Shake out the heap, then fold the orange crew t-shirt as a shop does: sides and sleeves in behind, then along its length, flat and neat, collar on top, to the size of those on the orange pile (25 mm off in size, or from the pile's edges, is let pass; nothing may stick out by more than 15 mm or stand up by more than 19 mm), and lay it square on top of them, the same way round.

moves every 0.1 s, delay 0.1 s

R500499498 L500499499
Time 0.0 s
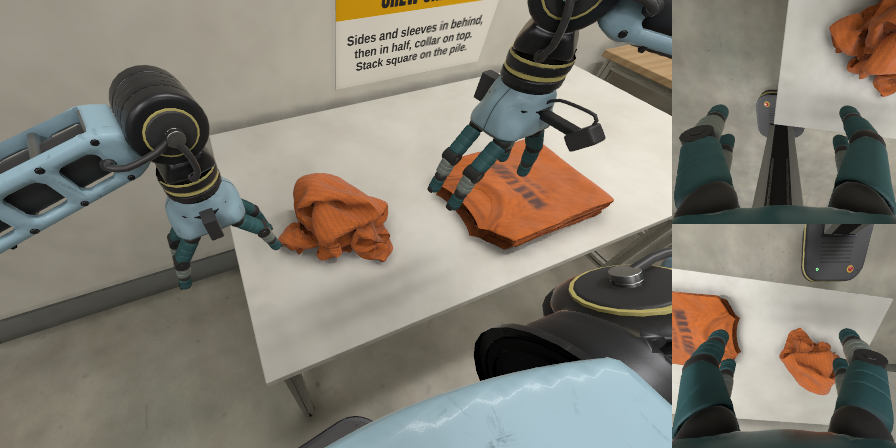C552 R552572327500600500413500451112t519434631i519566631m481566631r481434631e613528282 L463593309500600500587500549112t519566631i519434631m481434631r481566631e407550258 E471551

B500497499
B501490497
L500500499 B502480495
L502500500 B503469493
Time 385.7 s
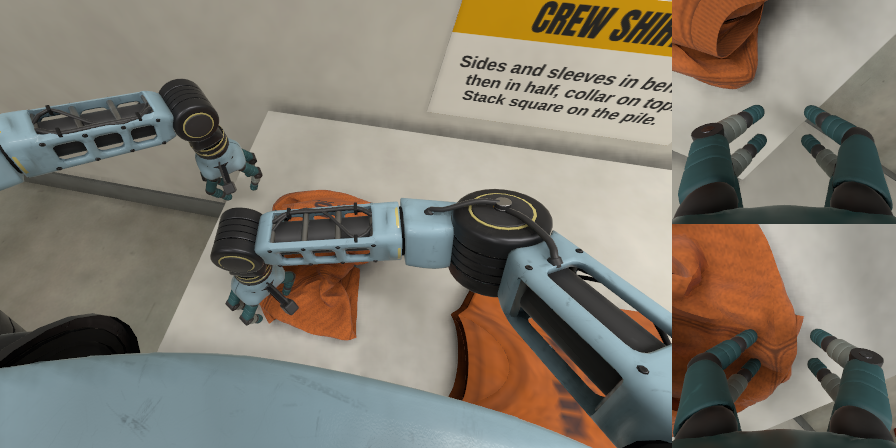C561 R469644290495600495434493425054t519465631i519535631m481535631r481465631e546574285 L449631348503599514409509461040t519529631i519472631m481472631r481528631e394557290 E512560

R501507499
R500507498
R500507498
R500507498
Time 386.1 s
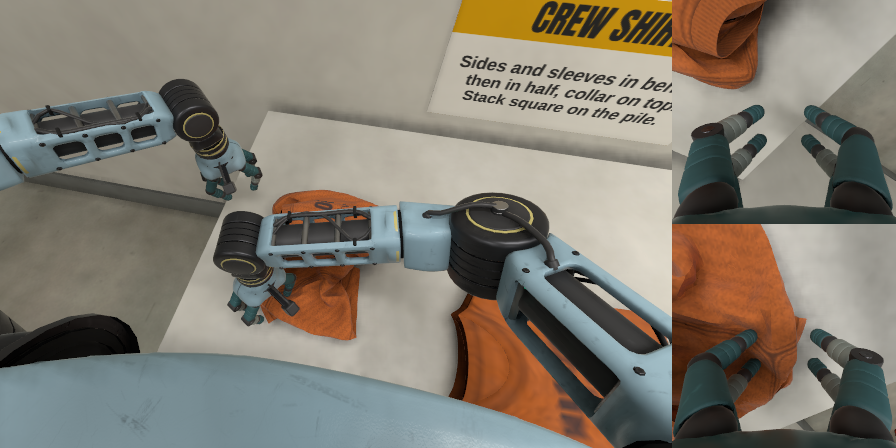C561 R469646290495600495434493425054t519465631i519535631m481535631r481465631e546575284 L449631348503599514409509461040t519529631i519472631m481472631r481528631e394557290 E512560

R501507499
R501507499
R501506499
hold
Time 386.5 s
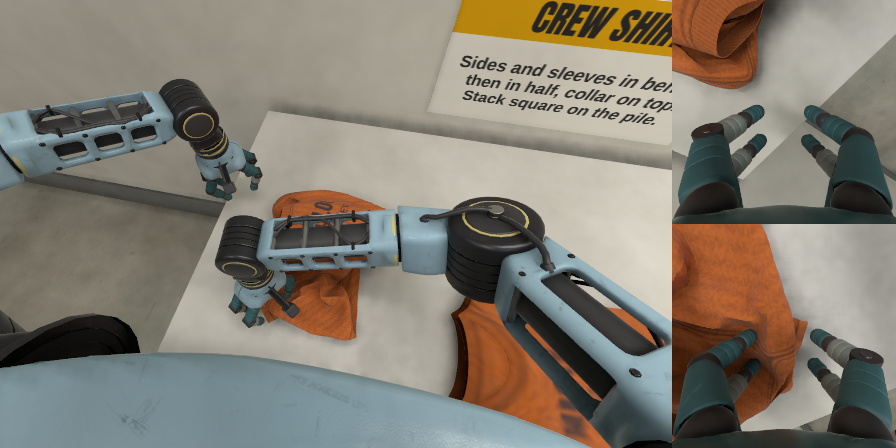C561 R469649290495600495434493425054t519465631i519535631m481535631r481464631e545576284 L449631348503599514409509461040t519529631i519472631m481472631r481528631e394557290 E512560

R501499499
hold
hold
hold
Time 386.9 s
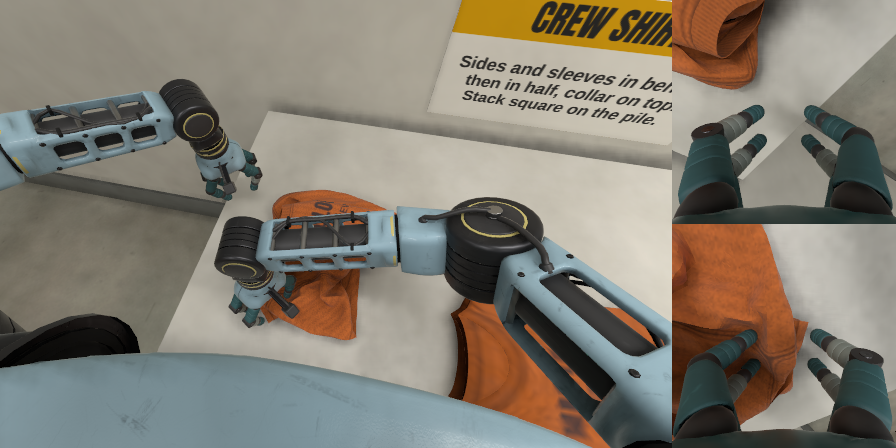C561 R469649290496600495434494425054t519465631i519535631m481535631r481464631e545576284 L449632348503599514409509461040t519529631i519472631m481472631r481528631e394557290 E512560

hold
Rt500499500
R501500499498500501500t500505500i500495500m500495500r500505500
R502499500496500504500
R503498501494500506500t500505500i500495500m500495500r500505500
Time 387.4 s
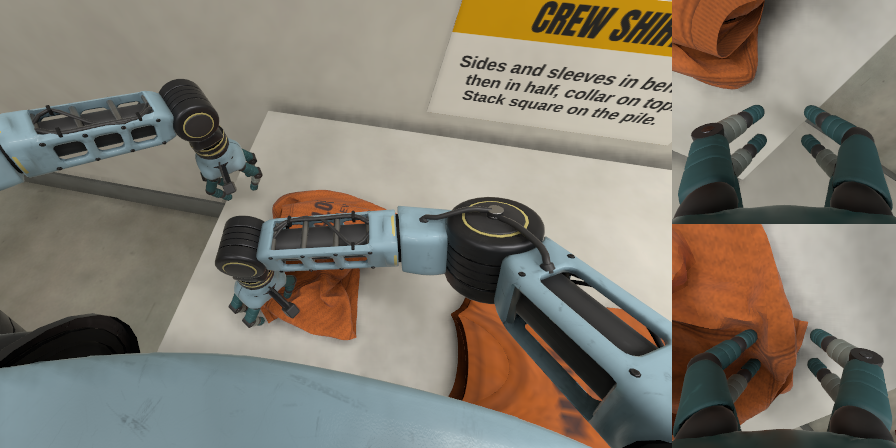C561 R469649290495600495434493425053t519465631i519535631m481535631r481465631e545576284 L449631348503599514409509461040t519529631i519472631m481472631r481528631e394557290 E512560

R503497501492500507500t500505500i500495500m500495500r500505500
R503498502493500506500t500505500i500495500m500495500r500505500
R503499501t500505500i500495500m500495500r500505500
R502500501t500505500i500495500m500495500r500505500
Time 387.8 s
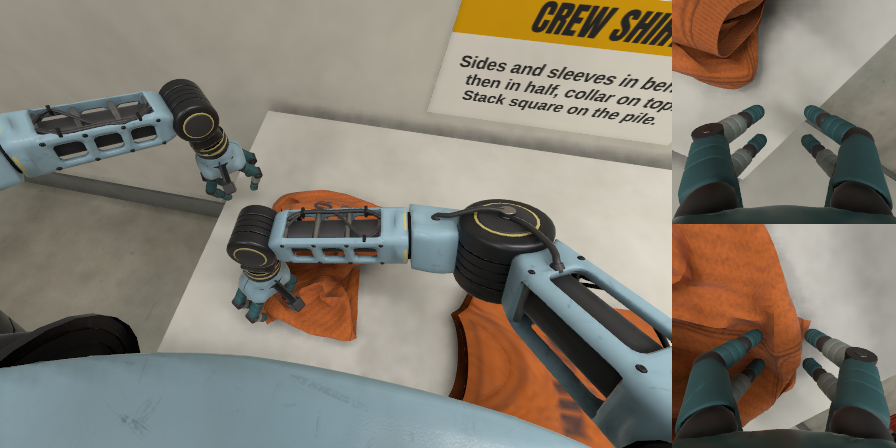C561 R469648290489599487435483426041t519471631i519529631m481529631r481470631e549577284 L449631348503599514409509461040t519529631i519472631m481472631r481528631e393557290 E512560

R502500501t500505500i500495500m500495500r500505500
R502500501t500505500i500495500m500495500r500505500
R503500501t500505500i500495500m500495500r500505500
Rt500505500i500495500m500495500r500505500
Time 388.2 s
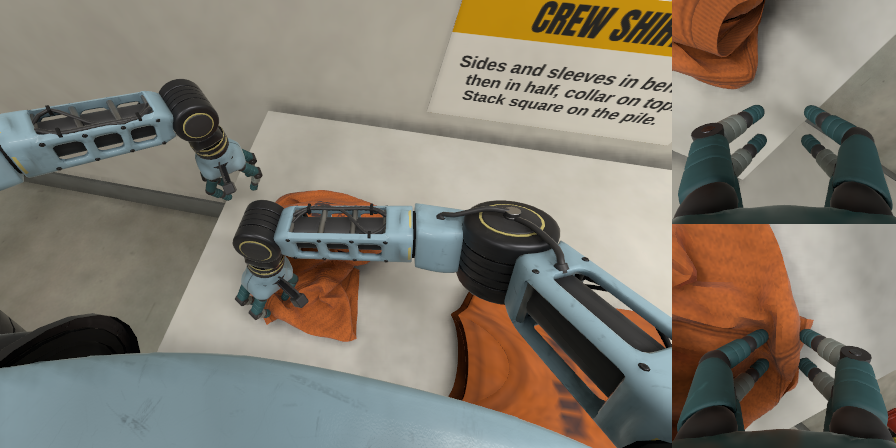C561 R470648291488598486435481426030t519477631i519523631m481523631r481475631e550578284 L449631348503599514409509461040t519529631i519472631m481472631r481528631e393557290 E512560

R503500501t500506500i500495500m500495500r500504500
Rt500506500i500495500m500495500r500504500
R502500501t500506500i500495500m500495500r500504500
R502500501t500506500i500495500m500495500r500504500
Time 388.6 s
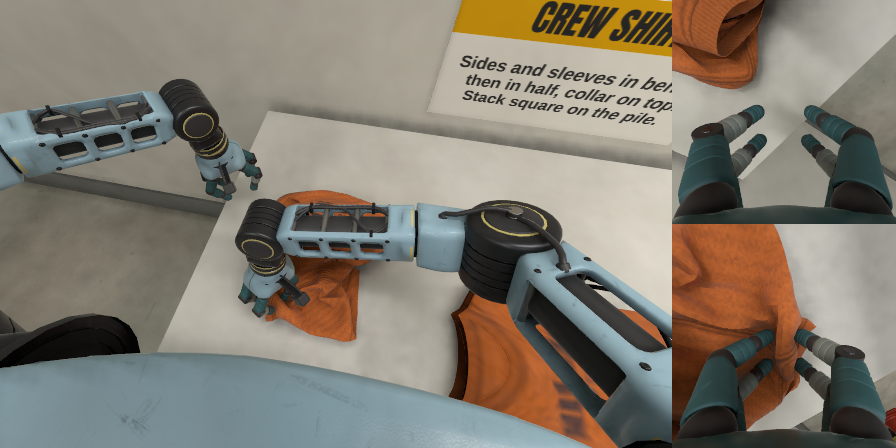C561 R470648292488598486435481426018t519483631i519518631m481518631r481480631e551578284 L449631348503599514409509461040t519529631i519472631m481472631r481528631e393557290 E512560

R503500501t500506500i500495500m500495500r500504500
R503500501t500506500i500495500m500495500r500504500
R503500501t500506500i500494500m500495500r500504500
Rt500506499i500494499m500495500r500504500
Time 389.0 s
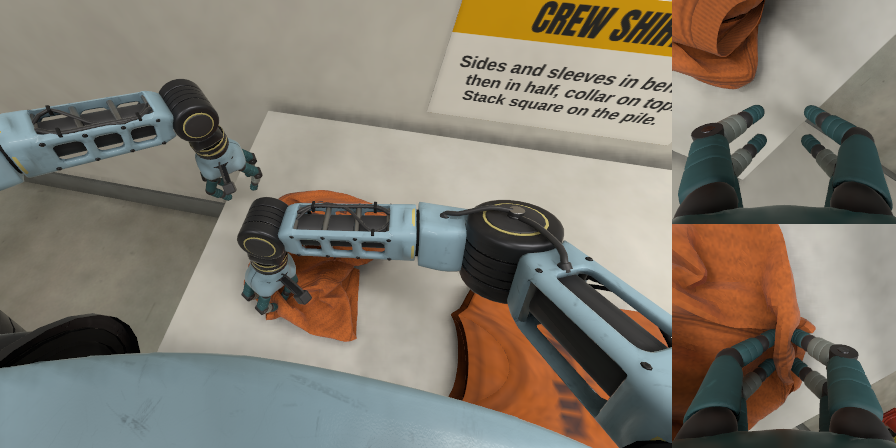C561 R471648292488598485435481426006t519490632i519513631m481512631r481485631e551578284 L449631348503599514409509461040t519529631i519472631m481472631r481528631e394557290 E512560

Rt500507499i500494499m500495500r500499500
Rt500507499i500493499m500495500
Rt500502499i500498499m500495500
Rm500494500
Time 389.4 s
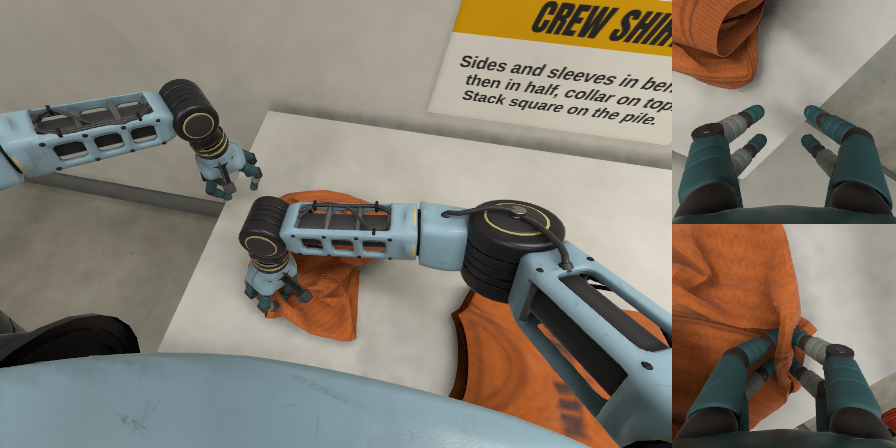C561 R471648293488598485435481426002t518493633i519511632m481507631r481486631e551578284 L449631348503599514409509461040t519529631i519472631m481472631r481528631e393557290 E512560

Rm500494499
Rt500508497i500490496m500494497r500506498
Rt500516493i500478490m500483490r500518493
R501500499t500523487i500468481m500474481r500528485
Rt500524486i500466479m500472479r500530483
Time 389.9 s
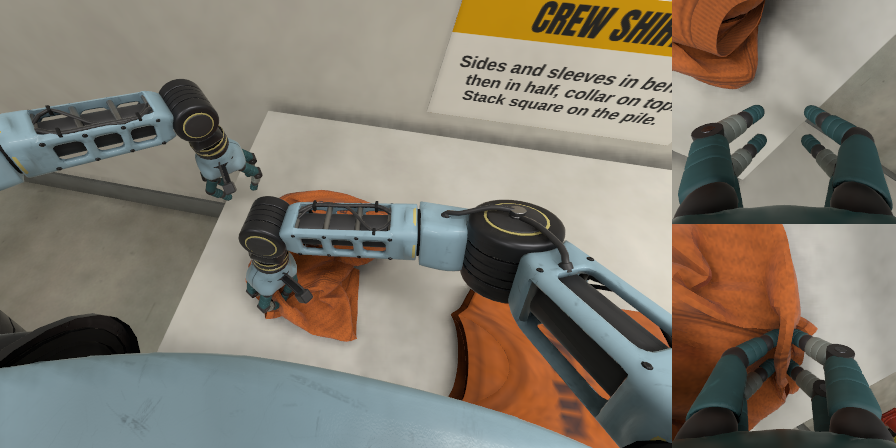C561 R471648293488598485435481426001t518494632i519510632m481503631r481487630e551578284 L449631348503599514409509461040t519529631i519472631m481472631r481528631e393557290 E512560

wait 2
R501497499
R501494499501500499500
R500489499502500498500
R500486498503501498500
R500484498504500498500
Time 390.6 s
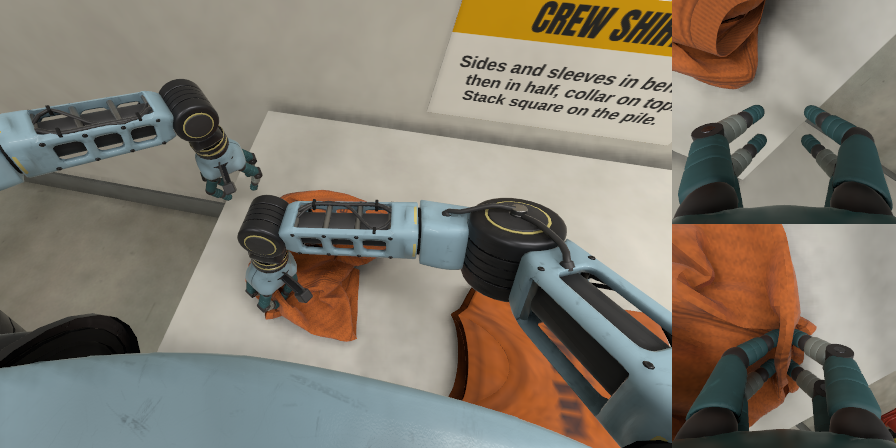C561 R471647293488598486435482426000t518494632i519510632m481504631r481487630e551577284 L449631348503599514409509461040t519529631i519472631m481472631r481528631e393557290 E512560

R501483498504500497500
R501482499503500497500
R500483499503500497500
R500485499503500498500
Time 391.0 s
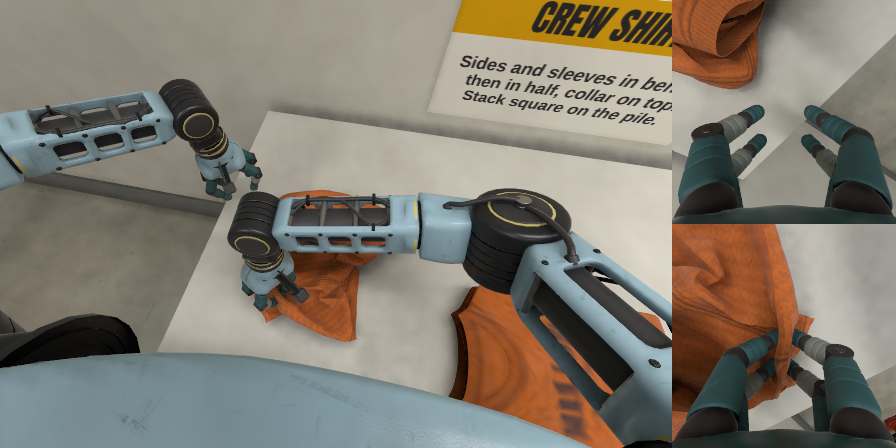C561 R471641292491599491435487425000t518494632i519510632m481504631r481487630e551574286 L449631348503599514409509461040t519529631i519472631m481472631r481528631e393557290 E512560

R500489498502500498500
R501493499
R501496499
hold
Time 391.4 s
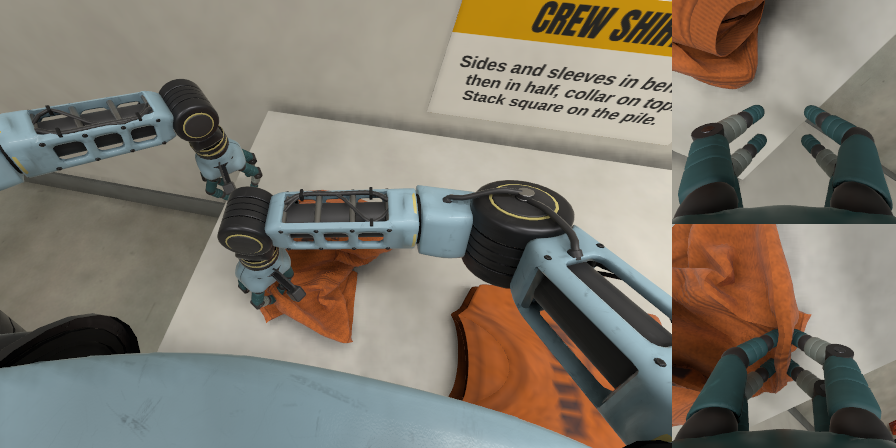C561 R471637293493600493434490425000t518493632i519510632m481504631r481487630e550572286 L449631348503599514409509461040t519529631i519472631m481472631r481528631e394557290 E512560

hold
hold
R505493498501501499500
R510486496
R518477494502501498500
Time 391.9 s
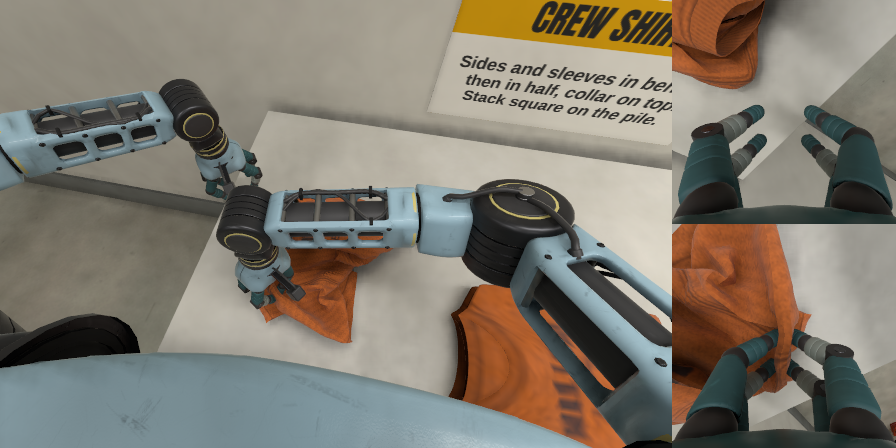C561 R472637292494600493434491425000t518493632i519510632m481504631r481487630e550572286 L449631348503599514409509461040t519529631i519472631m481472631r481528631e394557290 E512560

R524472493503501498500
R528469492503501497500e524482508
R531470491503502497500
R532472490503502496500
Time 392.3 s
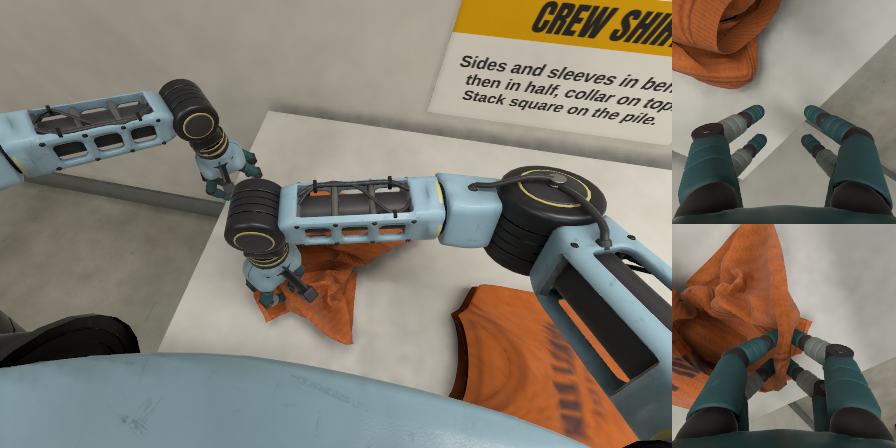C561 R478628291496600496433494426000t518493632i519510632m481504631r481487630e557568289 L449631348503599514409509461040t519529631i519472631m481472631r481528631e393557290 E512560

R534476489503502496500
R534480489
R535484488501502498500
R537487488
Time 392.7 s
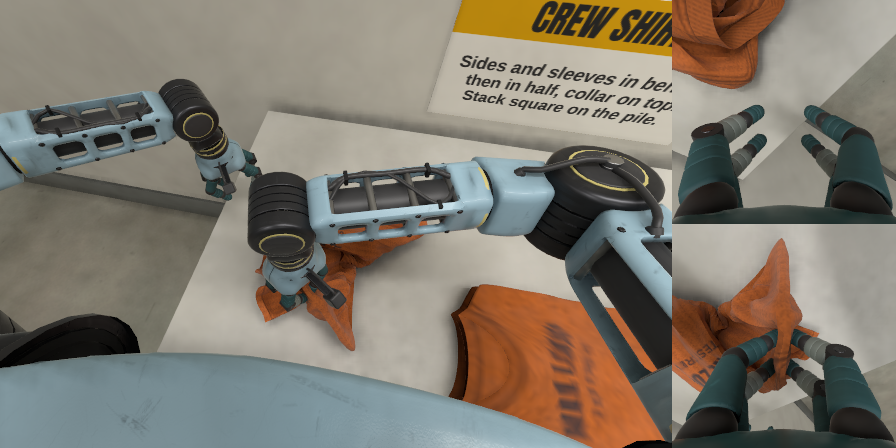C561 R489620288499600500431499427000t518493632i519510632m481503631r481487630e566563290 L449631348503599514409509461040t519529631i519472631m481472631r481528631e393557290 E512560

R539489488500502499500
R540490488500502499500
R541491487499503499500
R542493487
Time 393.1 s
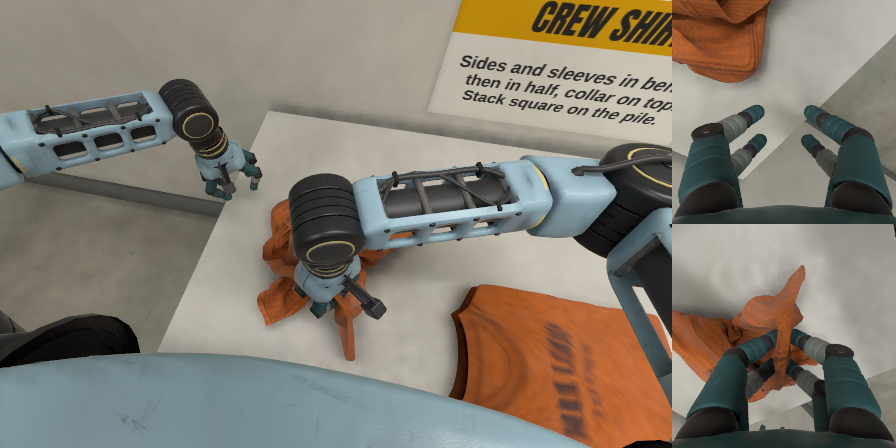C561 R501616285499600501430500429000t518493632i519510632m481503631r481487630e578561289 L449631348503599514409509461040t519529631i519472631m481472631r481528631e393557290 E512560

R542495486499502499500
R537497488500502499500
R530498490
R519499493
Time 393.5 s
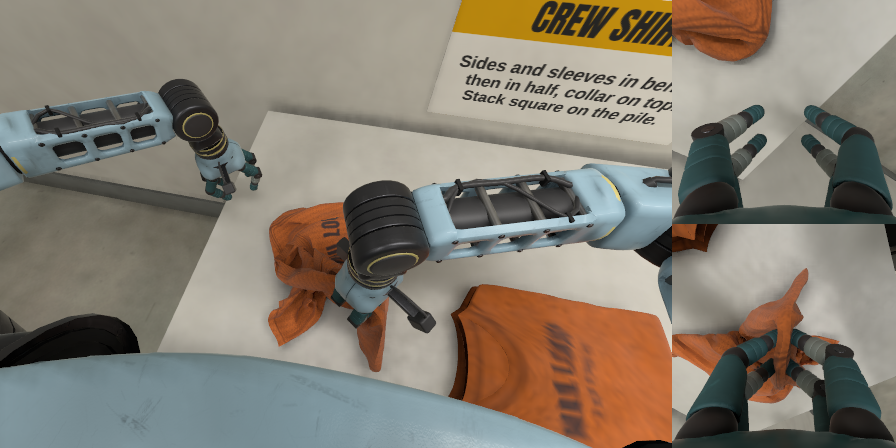C561 R514614281499600501428500430000t518493632i519510632m481504631r481487630e591560284 L449631348503599514409509461040t519529631i519472631m481472631r481528631e393557290 E512560

hold
hold
hold
hold
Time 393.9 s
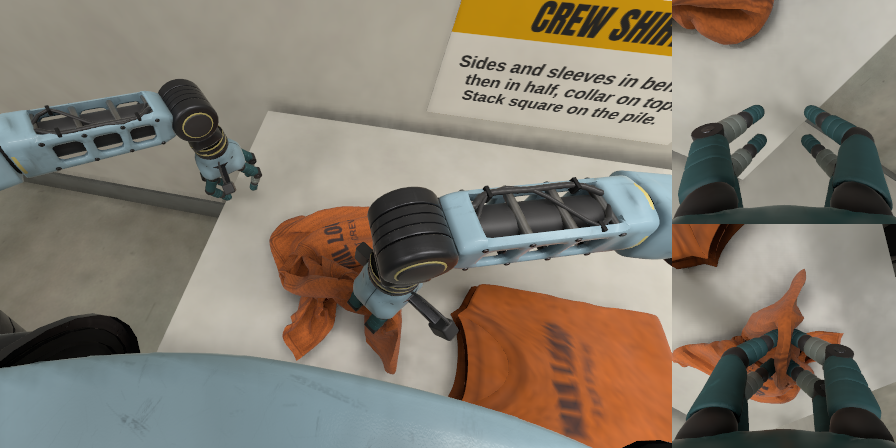C561 R519614279500600501428500431000t518493632i519510632m481504631r481487630e595560282 L449631348503599514409509461040t519529631i519472631m481472631r481528631e393557290 E512560

hold
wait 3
L501499498t500501500i500499500m500498500r500501500
L502499491500499500500t500507500i500493500m500492500r500507500
L504499482499498500500
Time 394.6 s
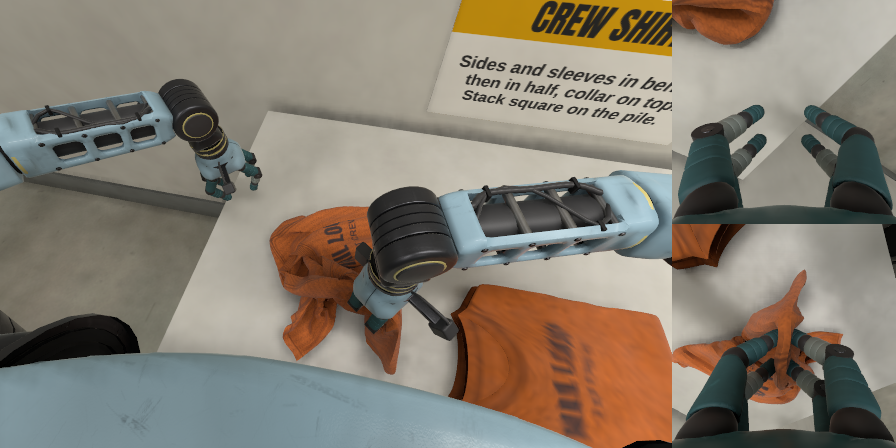C561 R519614279500600501428501431000t518493632i519510632m481504631r481487630e595560282 L449631348503599514409509461041t519529631i519471631m481471631r481529631e393557290 E512560

L507499471498497500500i500494500
L510499464497497501500
L512500461496496501500
L512500462496496501500
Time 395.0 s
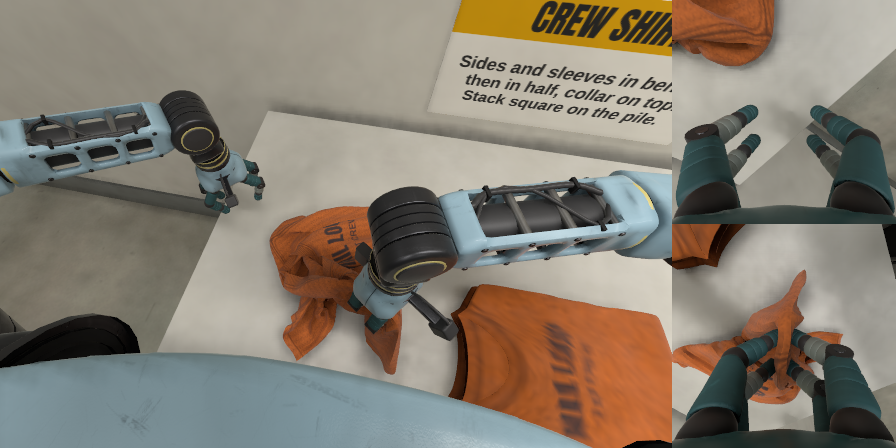C561 R519614279500600501428501431000t518493632i519510632m481504631r481487630e595560282 L451631339502599512410507458054t519535631i519465631m481465631r481535631e391557287 E512560

L512500466496496500500
L512500469496496500500
L513500473496496500500
L513501476496495501500
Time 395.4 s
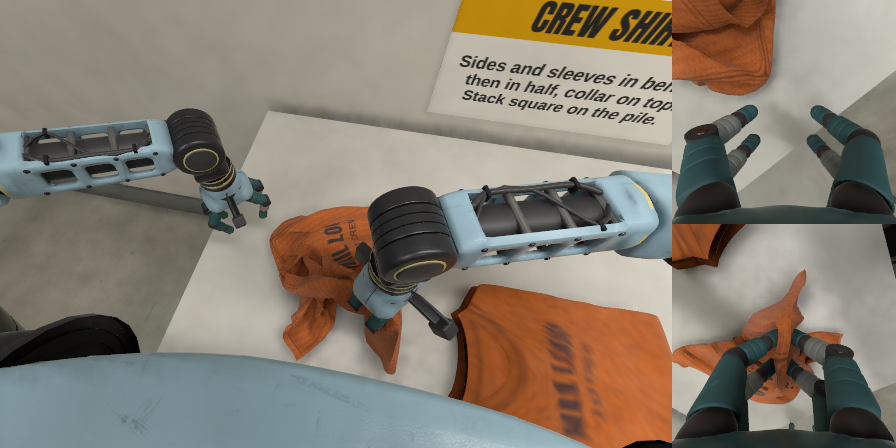C561 R519614279500600501428500431000t518493632i519510632m481504631r481487630e595560282 L455631328502600508412505453054t519535631i519465631m481465631r481535631e390557286 E512560

L513501479496496501500
L513501482496496501500
L513501486496496501500
L513501490496496500500
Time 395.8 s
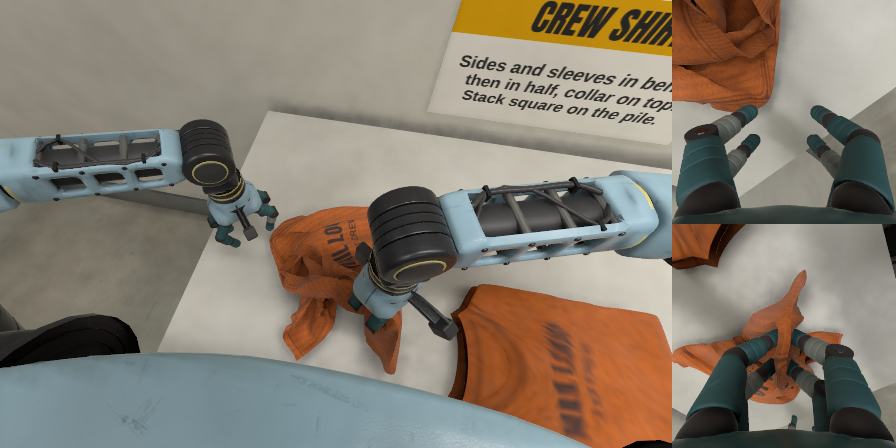C561 R519614279500600501428501431000t518493632i519510632m481504631r481487630e595560282 L459632321500600504414502449054t519535631i519465631m481465631r481535631e392559287 E512560

L513502494497496500500
L513505497498497500500
L513511501
L513517504e514506513
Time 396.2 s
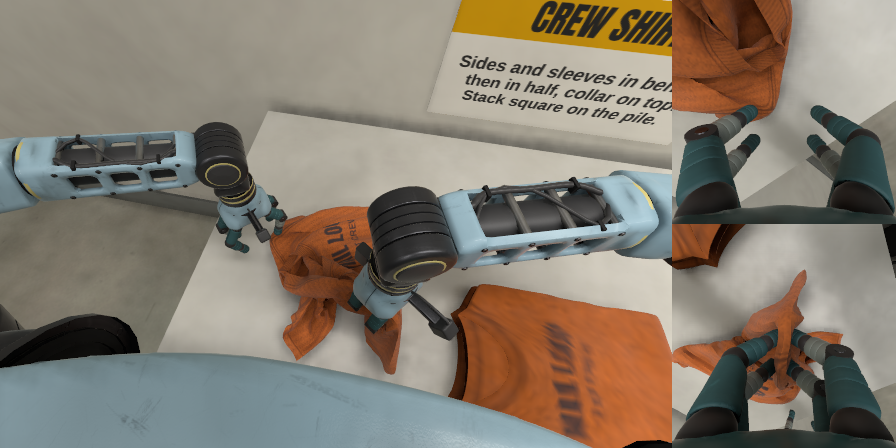C561 R519614279500600501428501431000t518493632i519510632m481504631r481487630e595560282 L463633320500600500417500445054t519535631i519465631m481465631r481535631e394560290 E512560

L511519506e513507511
L509516506
L506510503
L503505501
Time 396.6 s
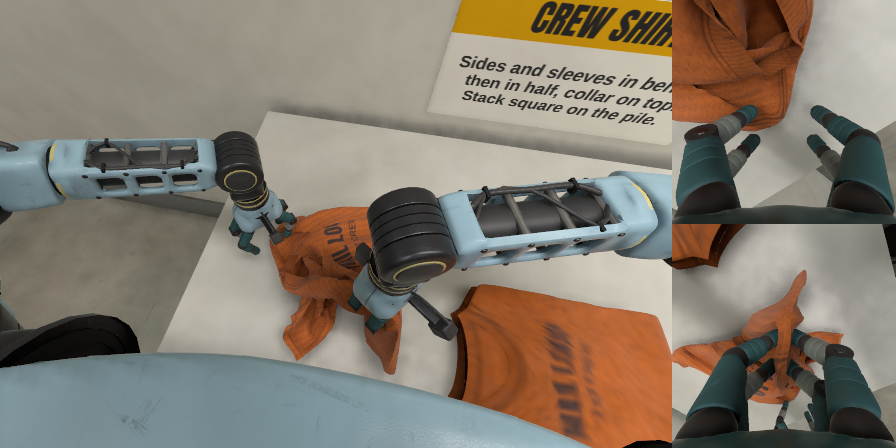C561 R519614279500600501428501431000t518493632i519510632m481504631r481487630e595560282 L467640322500600500417500445054t519535631i519465631m481465631r481535631e398563294 E512560

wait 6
L501499499
hold
hold
L501501498
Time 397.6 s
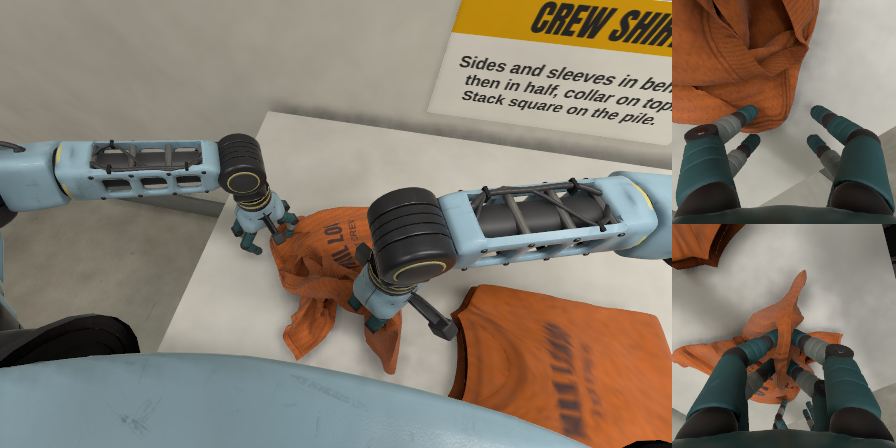C561 R519614279500600501428501431000t518493632i519510632m481504631r481487630e595560282 L467640322500600500417500445054t519535631i519465631m481465631r481535631e399564294 E512560

L501504497
L501508495
L502510494500499500500
L502512493
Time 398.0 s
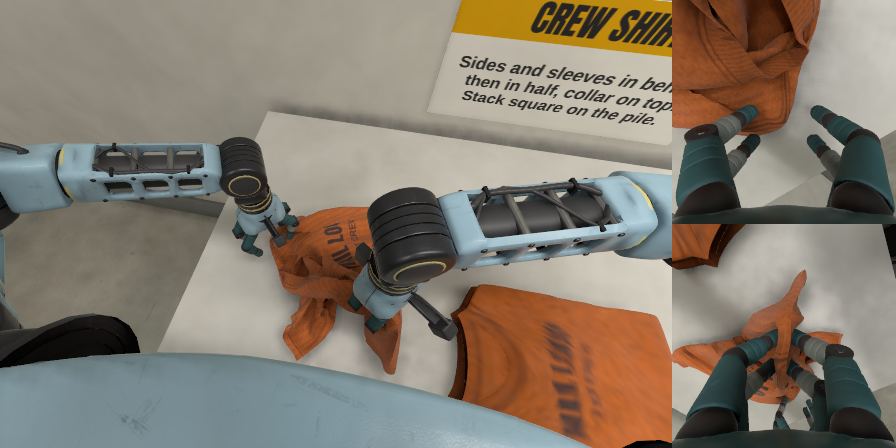C561 R519614279500600501428501431000t518493632i519510632m481504631r481487630e595560282 L468642321500600500417500445054t519535631i519465631m481465631r481535631e399564294 E512560

L502513493
L501511494
L501508495
L501505497500500500500
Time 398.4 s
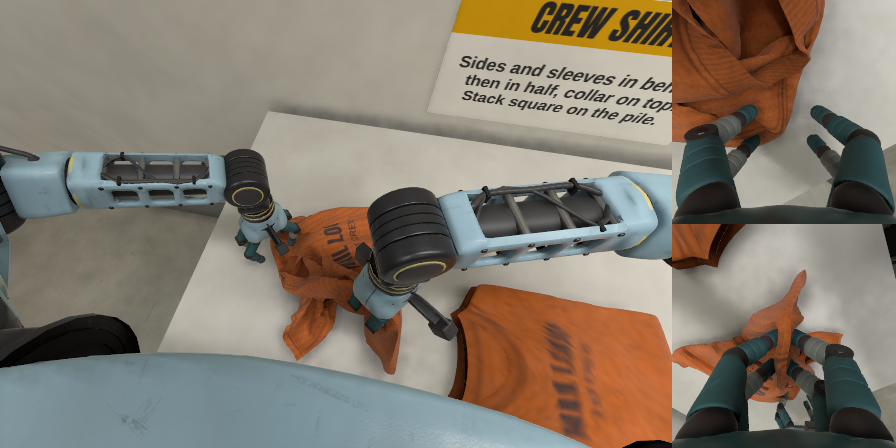C561 R519614279500600501428501431000t518493632i519510632m481504631r481487630e595560282 L468646319500600500417500444054t519535631i519465631m481465631r481535631e400566294 E512560

hold
hold
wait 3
L500502499
L500504499
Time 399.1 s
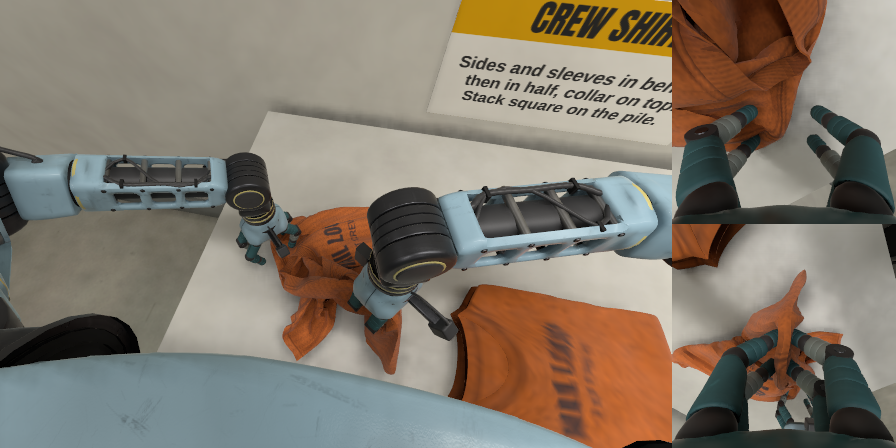C561 R519614279500600501428501431000t518493632i519510632m481504631r481487630e595560282 L468647319500600500417500444054t519535631i519465631m481465631r481535631e400567294 E512560

L500505498
L501505499
L501505499
L501506499
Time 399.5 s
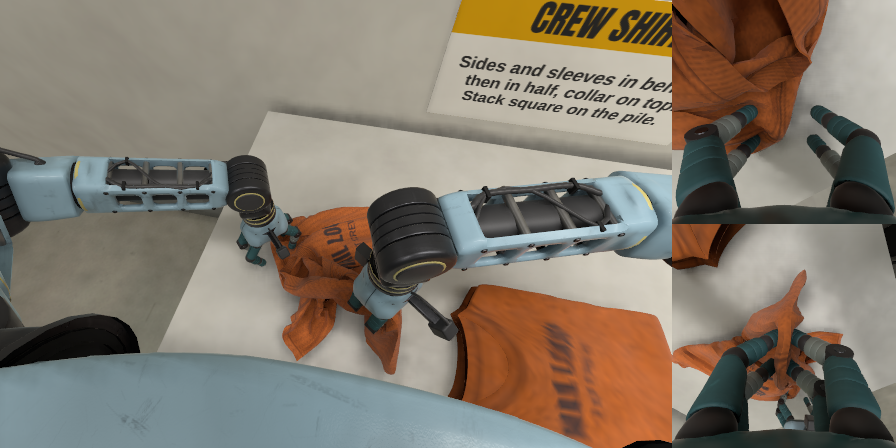C561 R519614279500600501428501431000t518493632i519510632m481504631r481487630e595560282 L468649319500600500417500444054t519535631i519465631m481465631r481535631e401567294 E512560

L500506499
hold
L500502499
hold
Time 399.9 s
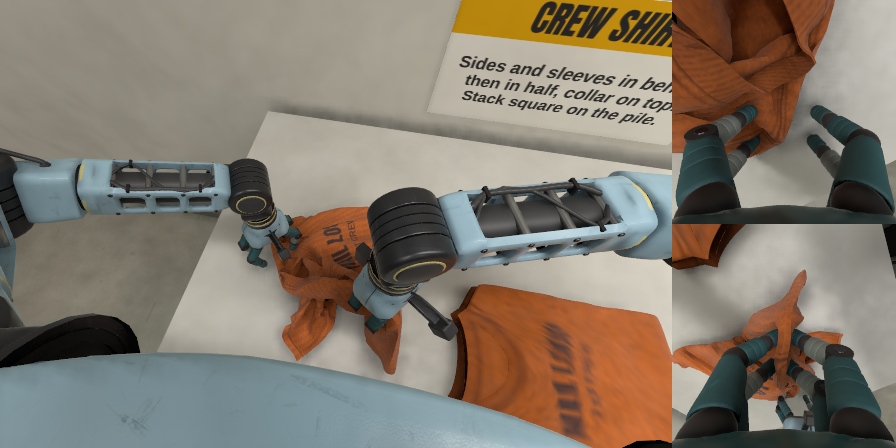C561 R519614279500600501428501431000t518493632i519510632m481504631r481487630e595560282 L468651319500600500417500444054t519535631i519465631m481465631r481535631e401568295 E512560

hold
hold
L501500499498500503500t500495500i500505500m500505500r500495500
L502499500496500506500
L502498500494500509500t500495500r500495500
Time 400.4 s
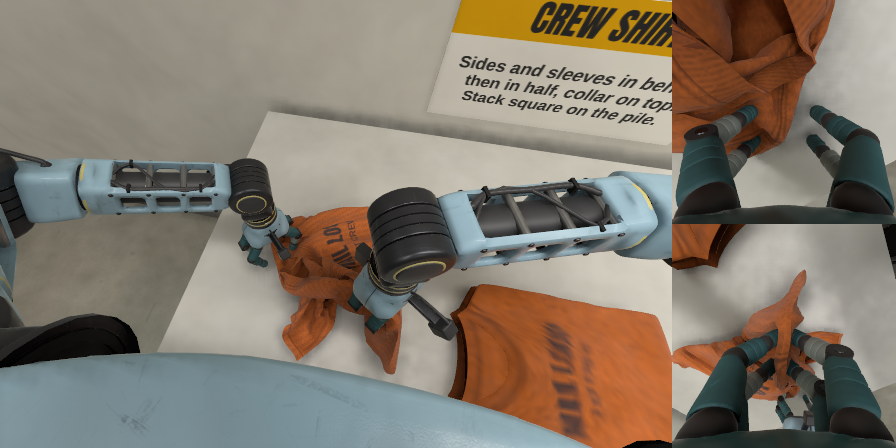C561 R519614280500600501428501431000t518493632i519510632m481503631r481487630e595560282 L468651319499600499417499444051t519533631i519466631m481466631r481533631e401568295 E512560

L502497500494500510500t500495500i500505500m500505500r500495500
L502498500t500495500i500505500m500505500r500495500
L502499500497500504500t500495500r500495500
Lt500494500i500505500m500505500r500495500
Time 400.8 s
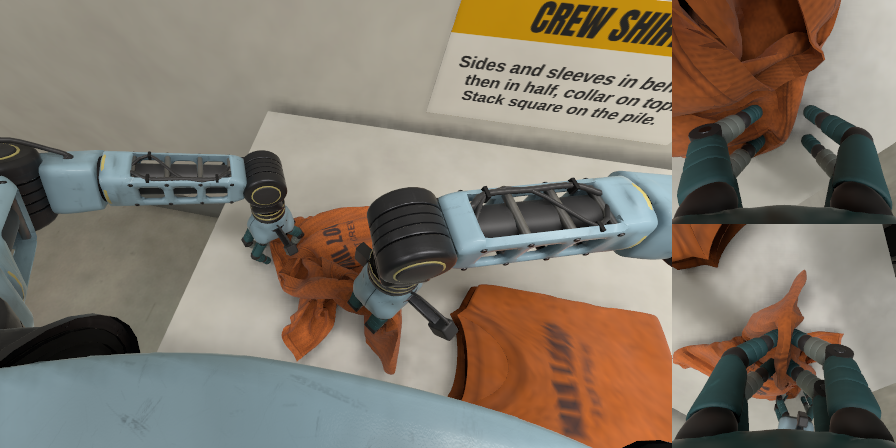C561 R519614279500600501428500431000t518493632i519510632m481503631r481487630e595560282 L469650319491599494418489444040t519527631i519470631m481471631r481528631e406569298 E512560

L501500500t500494500m500505500r500495500
L502500500t500494500i500504500r500495500
Lt500494500i500504500m500504500r500495500
L502500500t500494500i500504500m500504500r500495500
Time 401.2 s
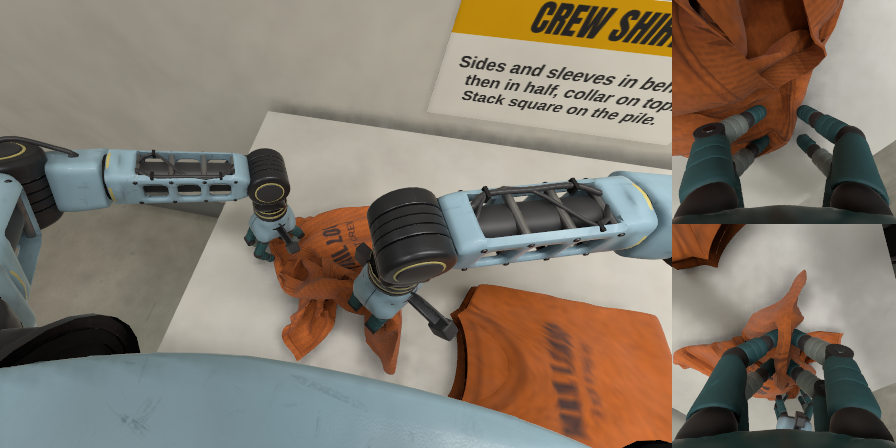C561 R519614279500600501428501431000t518493632i519510632m481503631r481487630e595560282 L469650320490599492418488444029t519520631i519474631m481476631r481522631e407569299 E512560

L502500500t500494500i500504500m500504500r500495500
L502500500t500494499i500504500m500504500r500495500
L502500500t500494499i500504500m500504500r500495500
L502500500t500495500i500504500m500504500r500495500
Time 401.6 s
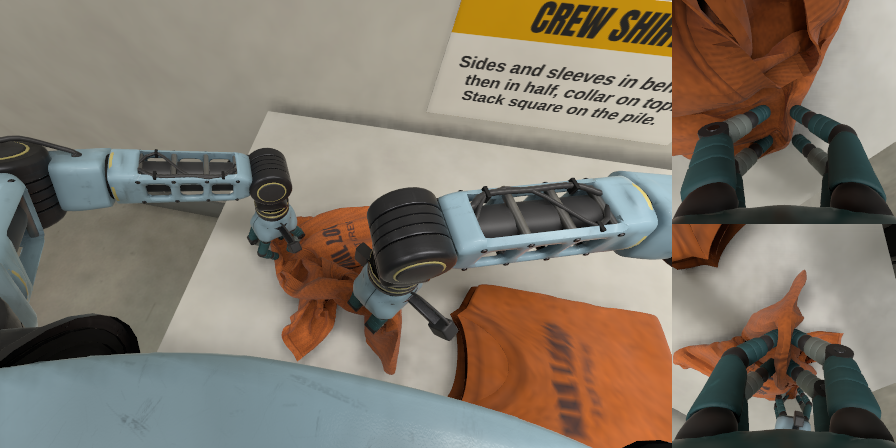C561 R519614279500600501428501431000t518493632i519510632m481503631r481487630e595560282 L470650320490599492418488445018t519513631i519479631m481480631r481516631e408570299 E512560

Lt500496500i500499500m500504500r500495500
L502500500t500496500m500498500r500495500
Lt500495500r500495500
L501500500r500495500
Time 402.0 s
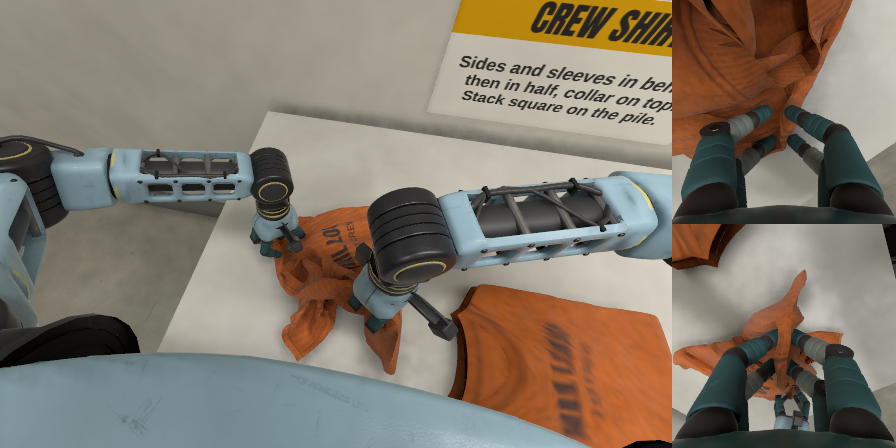C561 R519614279500600501428501431000t518493632i519510632m481503631r481487630e595560282 L470650320490599492418487444011t519507631i519480630m481482631r481511631e408570300 E512560

L501500500t500496500r500495500
Lt500495500r500495500
Lr500495500
Lr500495500
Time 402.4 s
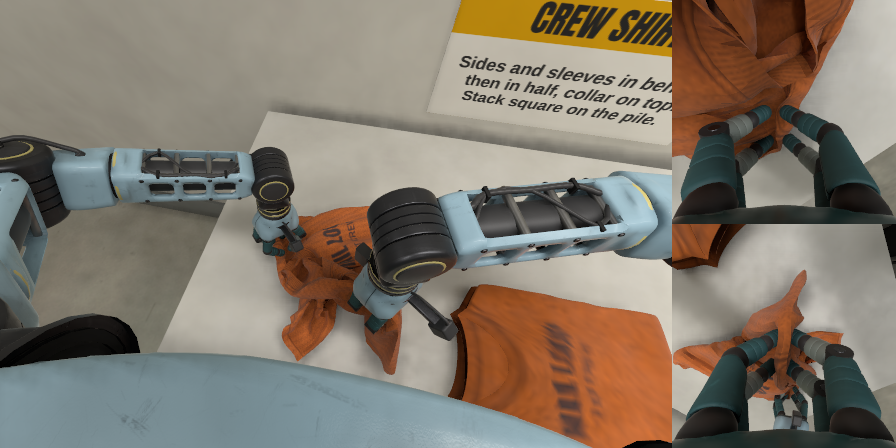C561 R519614279500600501428501431000t518493632i519510632m481503631r481487630e595560282 L471650321490599492418487444006t519502631i519479630m481480631r481505631e408570300 E512560

Lr500499500
Lt500492496i500512497m500512497r500489494
Lt500485491i500524491m500524490r500479486
Lt500482488i500530486m500530485r500473480
Lm500528485r500474481
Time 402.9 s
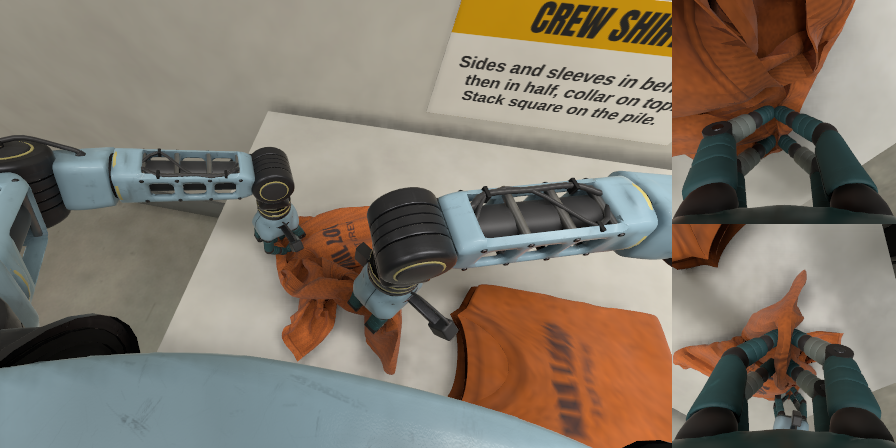C561 R519614279500600501428500431000t518493632i519510632m481503631r481487630e595560282 L471650321490599492418488444000t519496629i519485629m481484630r481500630e409570300 E512560

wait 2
L500496499501501500500
L500491499502501499500
L500485499502500498500
L500481499503500497500
L500479498503500496500
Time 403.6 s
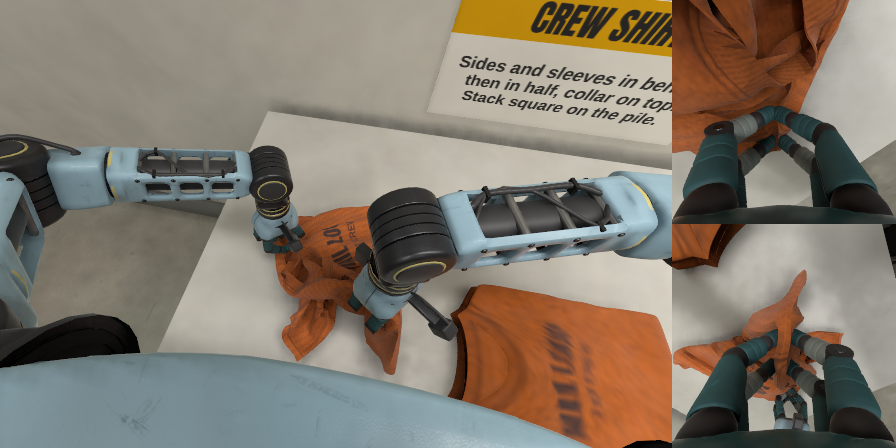C561 R519614279500600501428500431000t518493632i519510632m481503631r481487630e595560282 L471648321491599494417489445000t519495628i519485629m481484630r481500629e407569299 E512560

L500478499503500496500
L500477499503500495500
L499477499503500496500
L500481498503500496500e491489496
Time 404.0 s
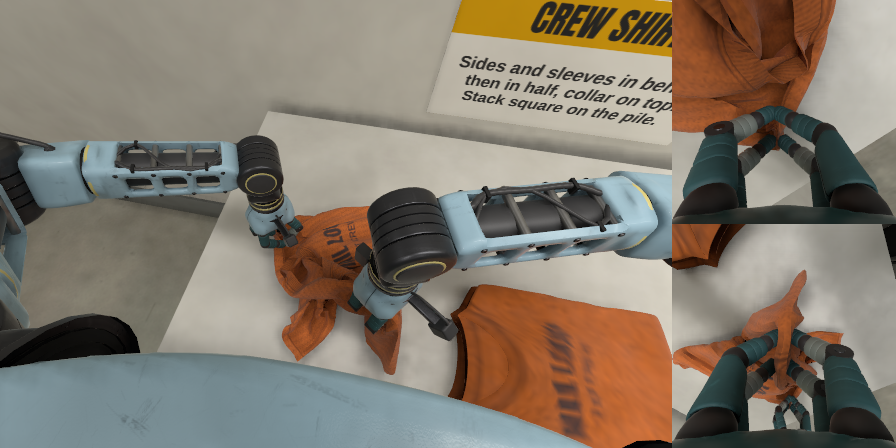C561 R519614279500600501428500431000t518493632i519510632m481503631r481487630e595560282 L471641321496600498417495445000t519495628i519485629m481484630r481500629e403566297 E512560

L500485499
L500491499
L500495499
hold
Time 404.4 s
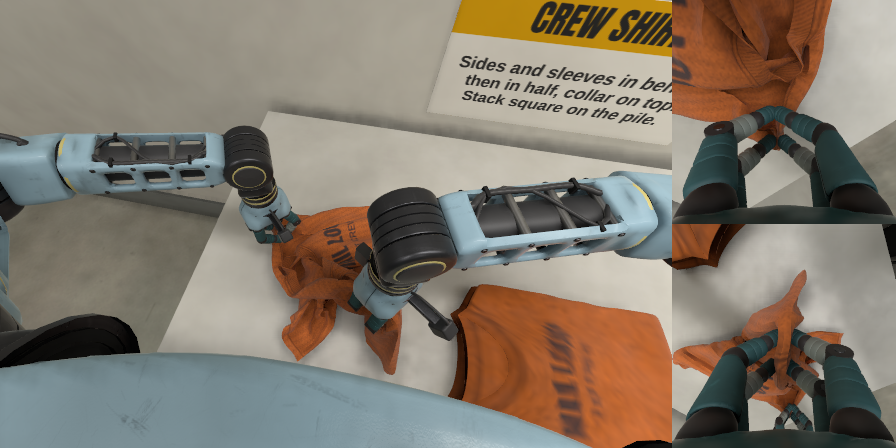C561 R519614279500600501428500431000t518493632i519510632m481504631r481487630e595560282 L471635321499600500417500444000t519495628i519485629m481484630r481500629e401563296 E512560

hold
hold
R503497503500498500500 L499493500501497499500
R506493509501495499500 L496487501502493499500
R511489517502491499500 L493477502503488499500
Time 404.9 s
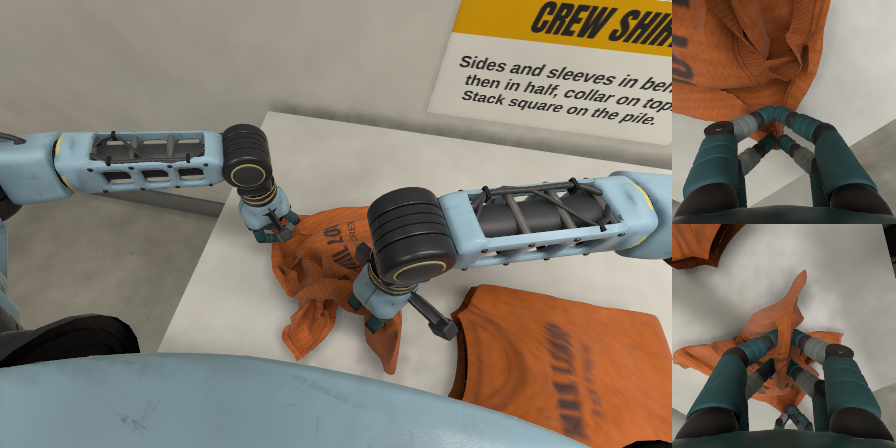C561 R519614280500600501428500431000t518493632i519510632m481504631r481487630e595560282 L470635321500600500417500444000t519495628i519485629m481484630r481500629e400562296 E512560

R514485522503488499500 L490470504503484499500
R516483526504486499500 L489465505504481498500
R518482528504486498500 L489464506504480498500
R518483528505485498500 L489464506504480498500
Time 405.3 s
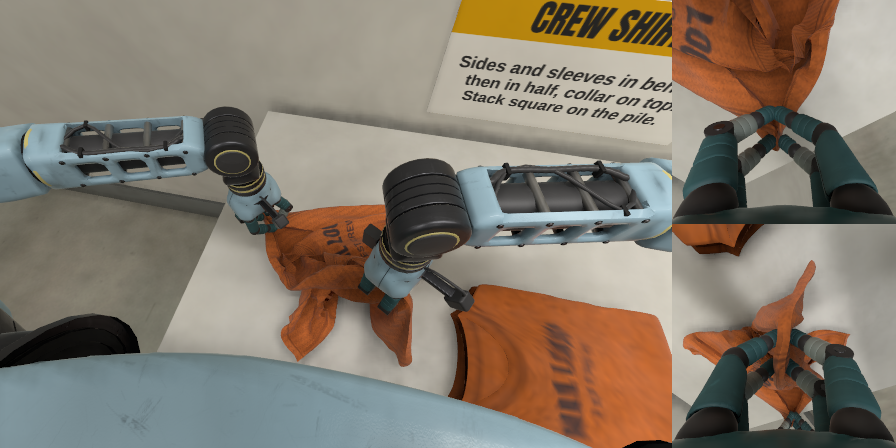C561 R523610287501600503437503422000t518493632i519510632m481503631r481487630e598556281 L468626322501600504427504431000t519495628i519485629m481484630r481500629e397559293 E512560

R518482529505485498500 L489464506504480498500
R518483528506485497500 L490464507505481497500
R519482529507485496500 L490465507506481496500
R519482529508485496500 L490466507507481496500
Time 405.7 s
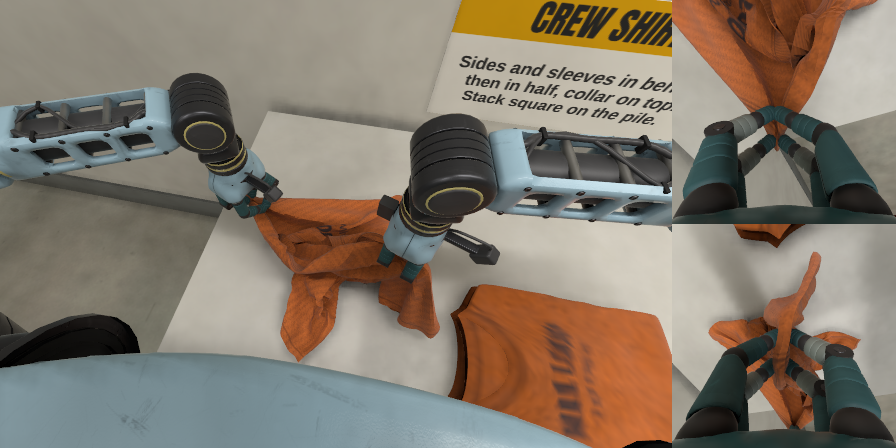C561 R528604296502600508451508413000t519493632i519510632m481503631r481487630e603552278 L464614325502600510445509417000t519495628i519485629m481484630r481500629e392555289 E512560

R519482528508485496500 L490466507507481496500
R520483528508485495500m500472480 L491465509507482496500
R520483528508486495500 L491467509507482495500
R517486524507488496500e508490493 L493472508507485496500
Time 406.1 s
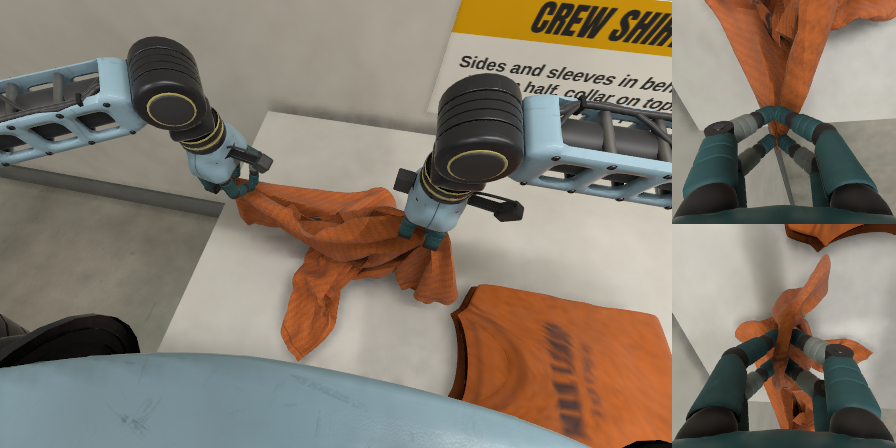C561 R535598307504598517468518407000t519493632i519510631m481503631r481487630e606548276 L461603328504598518465518408000t519495628i519485629m481484630r481500629e389551285 E512560

R514489519506490497500e508491493 L494478506505488497500
R508493511 L497486503503492498500
R505496505
hold
